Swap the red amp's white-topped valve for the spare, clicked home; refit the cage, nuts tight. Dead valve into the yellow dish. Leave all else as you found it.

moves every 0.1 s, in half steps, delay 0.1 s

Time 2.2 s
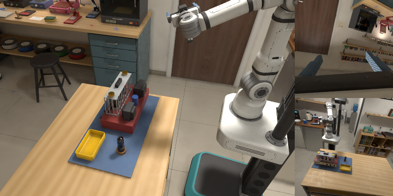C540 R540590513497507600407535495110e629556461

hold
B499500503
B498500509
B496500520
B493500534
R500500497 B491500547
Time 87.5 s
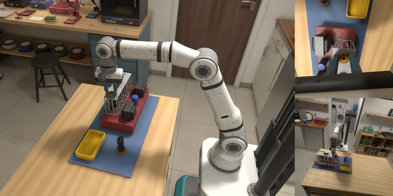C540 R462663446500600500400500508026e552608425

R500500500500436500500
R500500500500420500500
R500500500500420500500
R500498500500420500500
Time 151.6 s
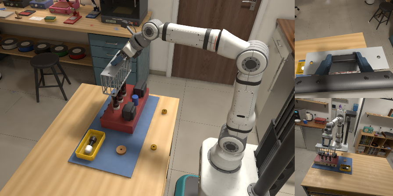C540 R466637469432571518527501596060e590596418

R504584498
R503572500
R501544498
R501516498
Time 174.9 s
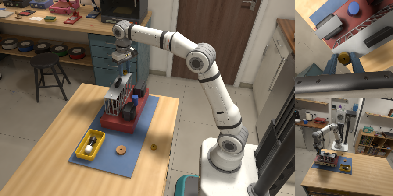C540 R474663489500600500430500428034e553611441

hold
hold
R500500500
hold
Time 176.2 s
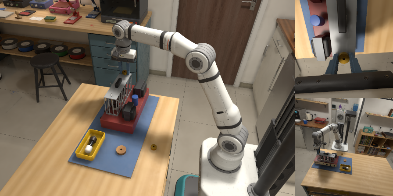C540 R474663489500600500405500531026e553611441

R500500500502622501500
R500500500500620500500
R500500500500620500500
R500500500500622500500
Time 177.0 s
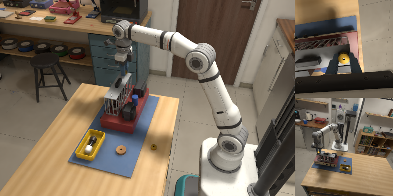C540 R474663489500600500541500591026e553611441

R500500500500622500500
R499500502500622500500
R499500502500620500500
R500500500500620500500
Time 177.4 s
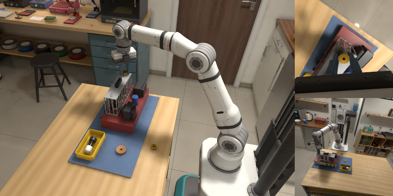C540 R474663489500600500598500521026e553611441

R500500500500620500500
R500500500500622500500
R500500500500622500500
R500500500500622500500
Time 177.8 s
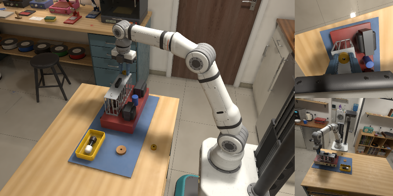C540 R474663489500600500587500451026e553611441

R500500500502620501500
R500500500501620498500
R500500500501622498500
R500500500500614500510
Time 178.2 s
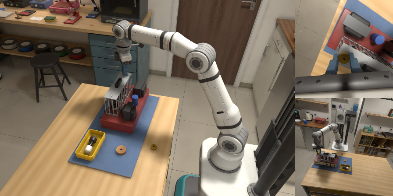C540 R474663489500600500522500403026e553611441

R500500500502574501508
R500500500502532501500
hold
R500500500500492500500
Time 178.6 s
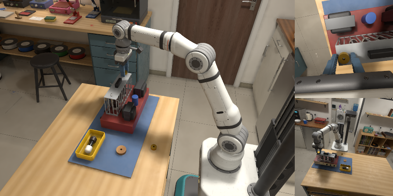C540 R474664489500600500469500405034e553611441

R500500500500452500500
R500500500500410500500
R502498501500386500500
R502498501500380500500
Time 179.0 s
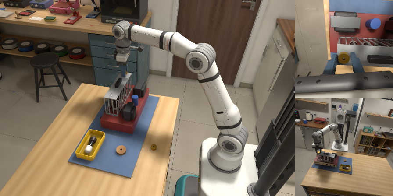C540 R474664489500600500498500400034e553611441

R500500500500380500500
R501500498498378499500
R500500500498378499500
R500500500500380500500
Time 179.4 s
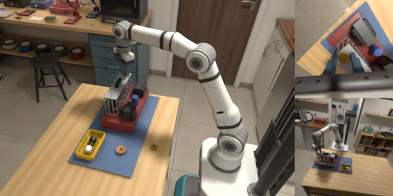C540 R474663489500600500572500431034e553611441

R500500500500380500500
R501498498500380500500
R500500500500378500500
R500500500500378500500
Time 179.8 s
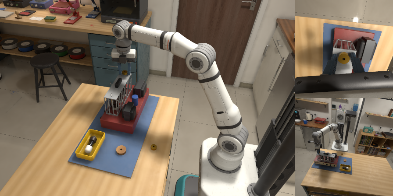C540 R474663489500600500600500507034e553611441

R500498500500380500500
R500500500501380498500
R500500500501380498500
R500500500498378499500
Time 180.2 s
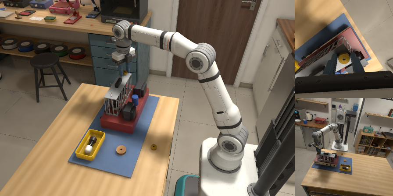C540 R474664489500600500554500584034e553611441

R500498500498378499500
R502500501500380500500
R501498498500380500500
R500500500500380500500
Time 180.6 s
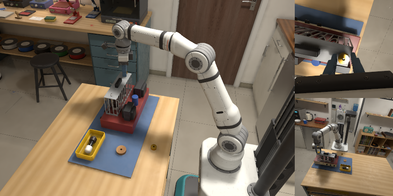C540 R474664489500600500484500599034e553611441

R500500500500378500500
R500500500500378500500
R503498500500380500500
R500500500500380500500
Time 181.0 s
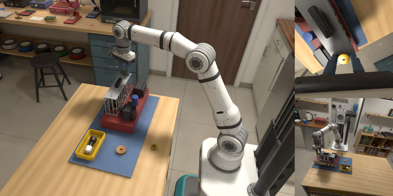C540 R474663489500600500416500554034e553611441

R500500500500380500500
R500500500500378500500
R500500500500378500500
R500500500500386500500
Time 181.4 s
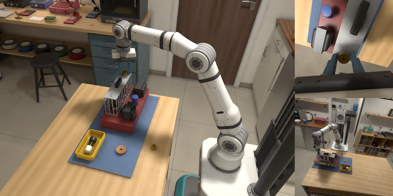C540 R474664489500600500407500464034e553611441

R500498500500426500500
hold
R500500500500494500500
R500500500500500500480
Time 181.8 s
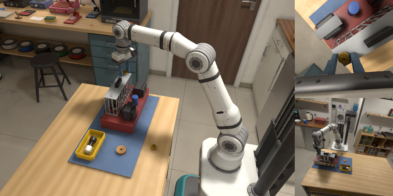C540 R474663489500600500430500428034e553611441

hold
hold
hold
hold
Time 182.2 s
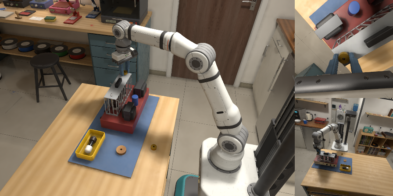C540 R474663490500600500430500428026e553611441

hold
R501500498500546500500
R501500498500592500500
R501500498500620500500
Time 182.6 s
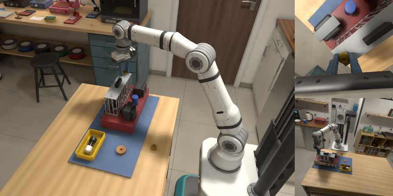C540 R474663490500600500418500443026e553611441

R500500500500620500500
R500500500500620500500
R500500500500620500500
R500500500500622500500
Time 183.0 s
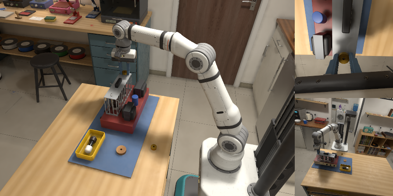C540 R474664489500600500402500522025e553611441

R500500500500622500500
R500500500500622500500
R500500500502620501500
R500500500502620501500
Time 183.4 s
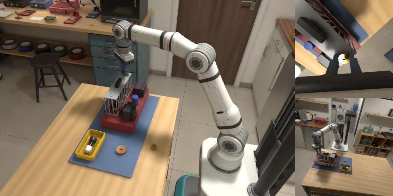C540 R474664489500600499451500587025e553611441

R500500500500620500500
R500500500500622500500
R500500500500622500500
R500500500500622500500
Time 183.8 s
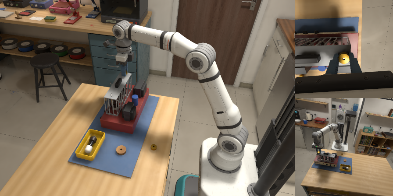C540 R474664489500600500531501595025e553611441

R499500502501620498500
R499500502501620498500
R499500502503620500500
R499500502502622501500
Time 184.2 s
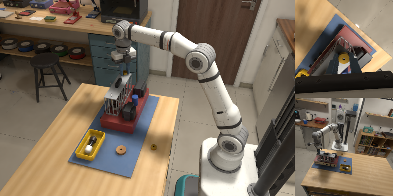C540 R474664489500600499591500541025e553611441

R499500502502622501500
R500500500502622501500
R500500500502620501500
R500500500502620501500
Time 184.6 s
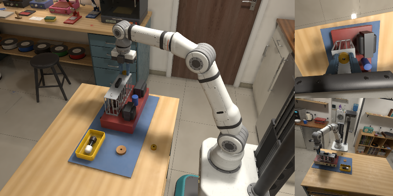C540 R474664489500600500592500460025e553611441

R500500500500622500500
R500500500500622500500
R500500500500620500500
R500500500500620500500
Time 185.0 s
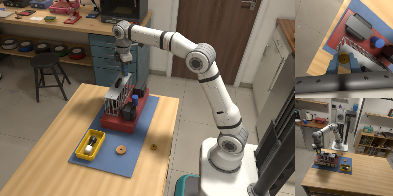C540 R474664489500600500532500405025e553611441

R500500500501614498510
R500500500501576498509
hold
R500500500502506501500
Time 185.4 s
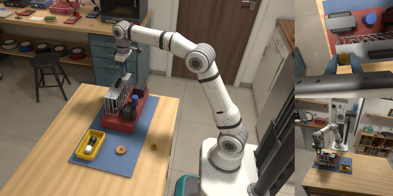C540 R474664489500600500469500405033e553611441

R500500500502492501500
R500498500500454500500
R500498500498412499500
R502500501498388499500
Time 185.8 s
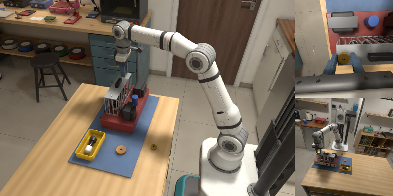C540 R474664489500600500497500400034e553611441

R502500501500382500500
R500500500500382500500
R500500500500382500500
R500500500500382500500
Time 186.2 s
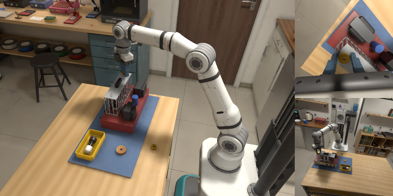C540 R474664489500600500563500422034e553611441

R501498498500382500500
R501498498498382499500
R500500500498382499500
R499500502498382499500
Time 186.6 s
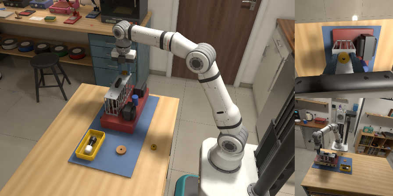C540 R474664489500600500600500492034e553611441

R500500500500382500500
R501500498500382500500
R501500498500382500500
R500498500500382500500
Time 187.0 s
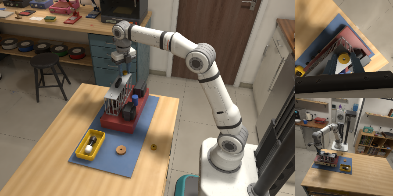C540 R474664489500600500574500567034e553611441

R500500500500382500500
R502500501500382500500
R502500501500382500500
R500498500500382500500
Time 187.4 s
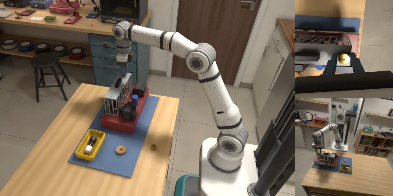C540 R474664489500600500502500600034e553611441

R500498500501382498500
R500500500501382498500
R500500500500382500500
R500500500498384499500
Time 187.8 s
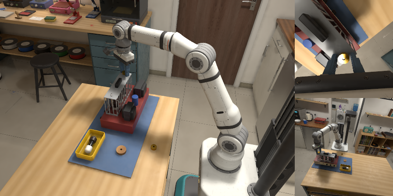C540 R474664489500600500429500570034e553611441

R500500500498384499500
R500500500500382500500
R500500500500388500500
R503498500500428500500
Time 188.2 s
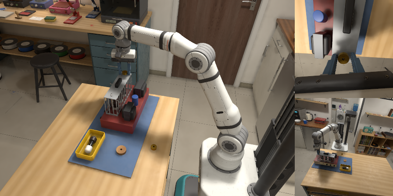C540 R474664489500600500401500488034e553611441

R500500500500470500500
hold
R500498500500500500480
hold
hold
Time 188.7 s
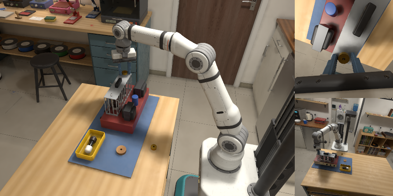C540 R474664489500600500403500475034e553611441

hold
hold
hold
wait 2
R500500500500542500500
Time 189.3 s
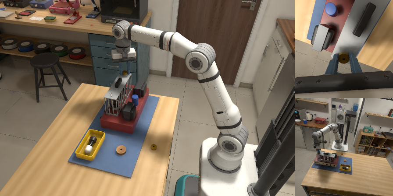C540 R474664489500600500403500475027e553611441

R500500500502586501500
R500500500502610501500
R500500500502612501500
R500500500500612500500
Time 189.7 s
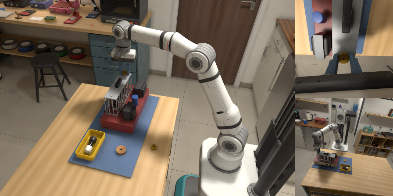C540 R474664490500600500405500530026e553611441

R500500500502612501500
R500500500502612501500
R500500500502612501500
R498500499502612501500
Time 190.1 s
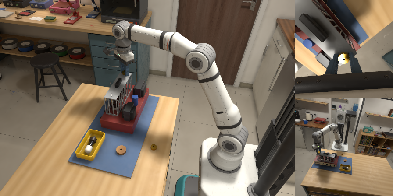C540 R474664489500600500445500583026e553611441

R500500500502612501500
R500500500502612501500
R499500502502612501500
R499500502502612501500
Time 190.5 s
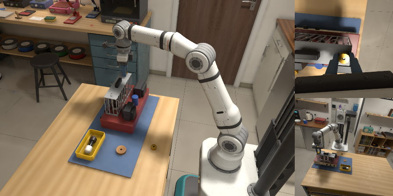C540 R474664489500600500518500598026e553611441

R499500502502612501500
R499500502502612501500
R499500502500610500500
R499500502500602500500
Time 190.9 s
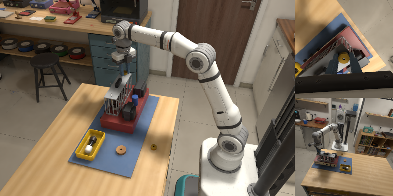C540 R474664489500600500581500558026e553611441

R499500502500590500500
R500500500500584500500
R500500500500582500500
R500500500500582500500
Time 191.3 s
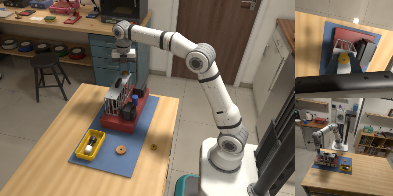C540 R474664489500600500600500491027e553611441

R500500500500576500500
R500500500502550501500
R498500499502524501500
hold
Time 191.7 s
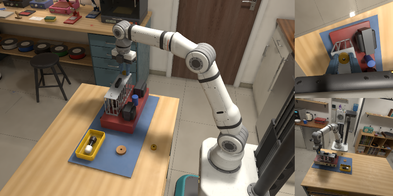C540 R474664489500600500588500453025e553611441

R500500500
R500500500500504500500
R500500500500504500513
hold
hold
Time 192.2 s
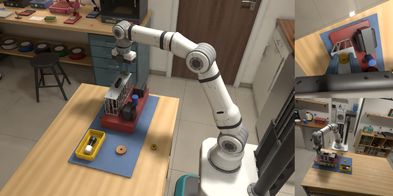C540 R474664489500600500587500451027e553611441

hold
hold
hold
R500484500500496500500
R500454500500490500500
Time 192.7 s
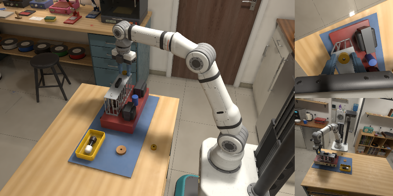C540 R474664489500600500587500450038e553611441

R503436492500478500500
R509440482500468500500
R517464460500462500504
R527492440500460500500
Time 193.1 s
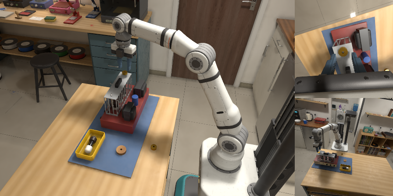C540 R475654488500600500593500462038e553611441

R531512424500458500500
R535520419498458499500
R535522419498460499500
R535522419500460500500
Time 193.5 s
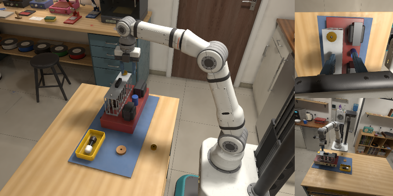C540 R481655475500600500599500490042e563604432

R535522419500460500500
R535522419500460500500
R535522419498460499500
R535520419498460499500
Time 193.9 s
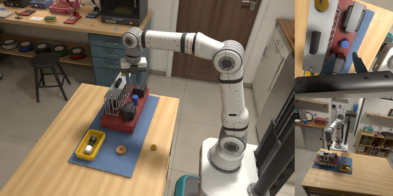C540 R488659458500600500598500518042e574599424

R535520419498458499500
R534522420500458500500
R535522419500460500500
R535522419500460500500
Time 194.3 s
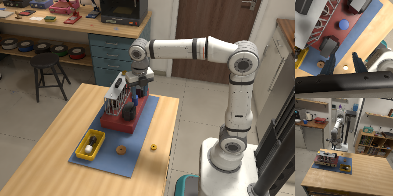C540 R496664440500600500588500548042e586596417

R535522419498460499500
R535522419498460499500
R534522420498460499500
R532524422500460500500
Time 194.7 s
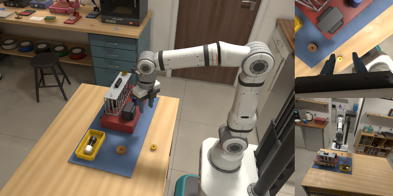C540 R502669426500600500574500568042e593596414

R531530428500460500500
R526538437498460499500
R520550453498460499500
R513560465498460499500
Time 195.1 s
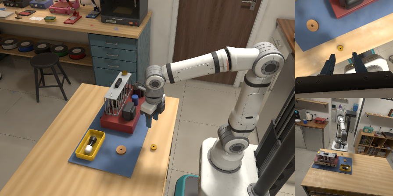C540 R509675412500600501552499585042e599596414

R509572477497458500500
R506580489498458499500
R502580497500462500500
R500570500500468500500
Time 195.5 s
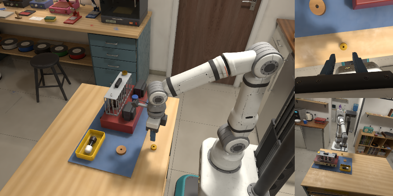C540 R511688407500600500526500597042e596596413

R500548500499478502500
R500524500
hold
hold
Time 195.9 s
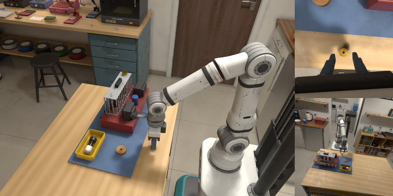C540 R511699407500600500509500600042e592596413

hold
R500518500
R500536500
R500546500
